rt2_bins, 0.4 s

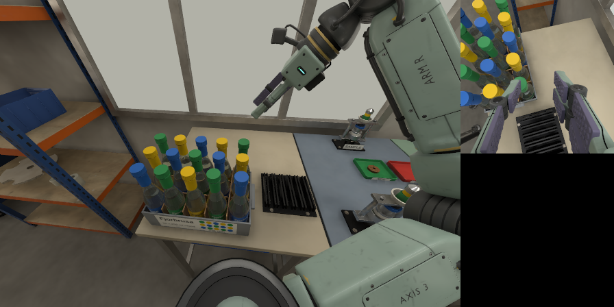R 612 -30 334, 15 56 -82, 97 -26 0, 46. Base. Head 6 42. Camera 239 9 506, 74 8 -67, 11 -99 0

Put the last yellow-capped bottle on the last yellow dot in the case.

0 137 64 128 128 128 115 158 128 128 128 128 128
